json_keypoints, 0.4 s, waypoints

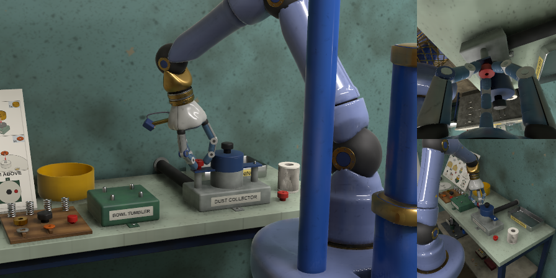R 433 186 112, 2 -26 -96, 67 -71 21, 22, tips 0 -19 146, 16 9 145, -17 10 147. Base. Camera -1069 747 521, 91 -36 -22, -36 -93 1
{"arm": {"points": [430.4, 217.7, 227.6, 418.4, 201.3, 107.4, 446.8, 171.4, 116.1], "thumb": [0.0, -19.0, 145.9], "index": [16.0, 9.1, 144.9], "middle": [-17.3, 9.6, 146.5]}, "base": [0.0, 0.0, 0.000]}

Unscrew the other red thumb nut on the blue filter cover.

{"arm": {"points": [430.6, 217.7, 228.5, 419.1, 184.3, 113.0, 446.2, 188.1, 112.4], "thumb": [0.0, -11.7, 142.8], "index": [9.0, 4.6, 142.6], "middle": [-5.7, 4.4, 140.7]}, "base": [0.2, 0.0, 0.000]}
